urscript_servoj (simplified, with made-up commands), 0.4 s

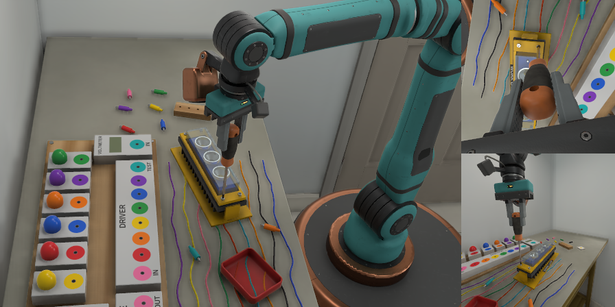R joints -21 -4 93 0 91 77, 579 202 226, 0 0 -100, 83 56 0, 30. Camera 772 1084 971, -17 -74 -65, -99 13 10
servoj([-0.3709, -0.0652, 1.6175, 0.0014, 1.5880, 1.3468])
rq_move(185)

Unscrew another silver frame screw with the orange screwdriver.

servoj([-0.3723, -0.0617, 1.6161, -0.0006, 1.5869, 0.3502])
rq_move(206)
